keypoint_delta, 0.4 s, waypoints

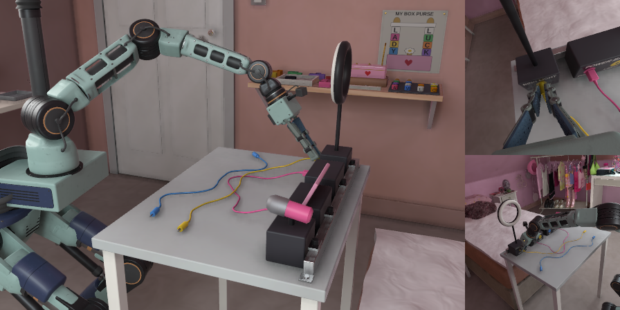R 234 435 1268, 55 80 -24, -39 0 -92, 12. Base. Camera 488, 0 33 94, 100 0 0

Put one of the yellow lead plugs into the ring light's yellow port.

R505499497495500490504500511 B501500500
